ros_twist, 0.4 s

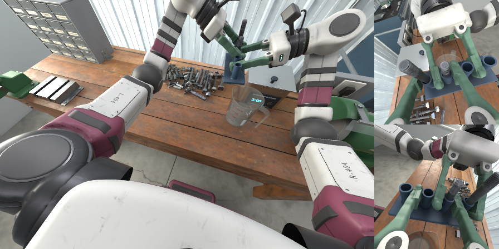R 502 -10 283, -9 91 -40, 100 10 0, 57. L 539 -14 290, 2 -82 -57, -100 -3 1, 53. Camera 116 20 505, 48 15 -86, 30 -95 0

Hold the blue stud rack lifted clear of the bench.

right_twist: {linear: {x: -0.001, y: 0.001, z: -0.001}, angular: {x: 0.00, y: 0.00, z: 0.01}}
right_gripper: {position: 0.044}
left_twist: {linear: {x: 0.000, y: 0.000, z: 0.000}, angular: {x: 0.00, y: 0.00, z: 0.00}}
left_gripper: {position: 0.044}
